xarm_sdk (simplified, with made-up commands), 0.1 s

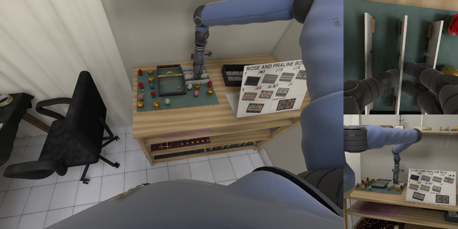R 877 -262 53, -9 0 -100, -100 -4 9, 0, tips 0 -12 177, 15 9 179, -15 9 178. Base. Head -6 57. Camera 129 -13 717, 54 -5 -84, -10 -99 0
arm.set_servo_cartesian([877.0, -261.9, 53.4, 174.8, -0.1, -87.9])
arm.set_gripper_position(0)
arm.move_thumb(0.0, -11.8, 176.9)
arm.move_index(15.2, 9.3, 178.8)
arm.move_middle(-15.2, 9.0, 178.3)
base.move(0.0, 0.0, 0.0)
head.move(-5.9, 56.6)

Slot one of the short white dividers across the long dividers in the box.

arm.set_servo_cartesian([876.9, -264.2, 84.3, 174.8, 0.0, -88.1])
arm.move_thumb(0.0, 14.8, 161.2)
arm.move_index(15.2, -12.2, 167.3)
arm.move_middle(-15.2, -10.6, 167.7)
head.move(-5.8, 56.6)
